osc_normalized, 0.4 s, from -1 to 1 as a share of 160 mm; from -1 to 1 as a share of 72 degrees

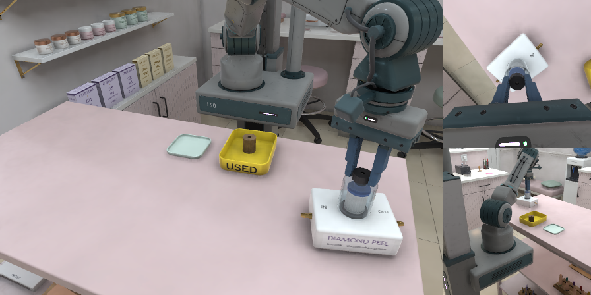R 581 404 134, 0 1 -100, -37 -93 0, 28. Base. Camera 1031 366 445, -76 -36 -54, -40 92 -4

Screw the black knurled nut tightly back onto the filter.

[-0.001, 0.006, 0.000, 0.000, 0.000, 0.000, 0.02, 0.000, 0.000, 0.000]
